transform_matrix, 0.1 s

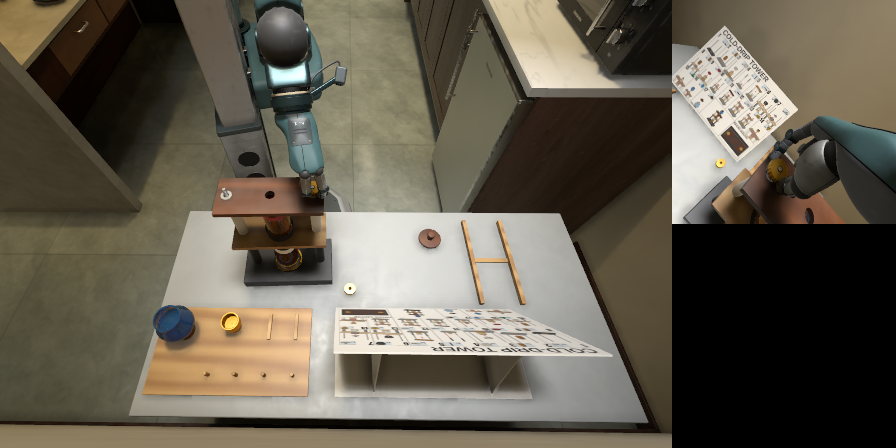R 35 -476 324, 0 0 -100, -8 -100 0, 4, tips 1 33 124, 30 60 125, 7 45 69. Base. Camera -9 -842 787, 12 52 -85, 97 -24 -1
matrix: 0.997 -0.083 0.000 0.035 -0.083 -0.997 0.001 -0.476 0.000 -0.001 -1.000 0.324; gripper: 0.004; thumb: 0.001 0.033 0.124; index: 0.030 0.060 0.125; middle: 0.007 0.045 0.069
base: 0.000 0.000 0.000

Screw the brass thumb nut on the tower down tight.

matrix: 0.997 -0.083 -0.001 0.036 -0.083 -0.997 0.001 -0.476 -0.001 -0.001 -1.000 0.324; gripper: 0.000; thumb: 0.007 0.038 0.124; index: 0.024 0.054 0.123
